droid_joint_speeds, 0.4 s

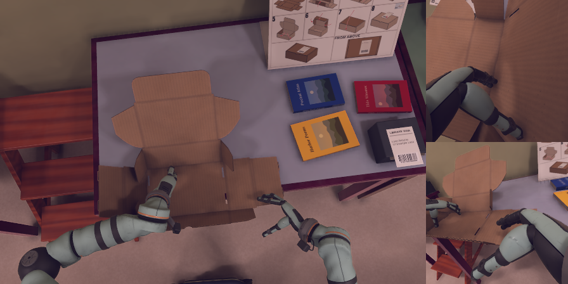R joints 2 28 6 123 91 -72 49, 419 -188 55, -4 86 -51, 100 1 -5, 81, tips 13 -10 103, 18 88 105, 4 90 105. L joints 61 41 -63 109 48 -93 73, 531 92 12, 18 28 -94, -88 47 -3, 81, tips 13 11 103, 17 -87 105, 3 -89 105. Torso joints 178. Base. Camera 310 -72 1084, 31 1 -95, -6 -100 -3

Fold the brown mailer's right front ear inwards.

[-0.36, -0.10, 0.01, 0.20, -0.02, 0.07, -0.20, 0.00, 0.000, 0.000, 0.000, 0.000, 0.000, 0.000, 0.000, 0.000, 0.000, 0.00, 0.00, 0.00, 0.01, 0.00, -0.01, 0.00, 0.12, -0.001, 0.005, 0.000, 0.000, 0.000, 0.000, 0.000, 0.000, 0.000, -0.001, 0.000, 0.000, 0.000]
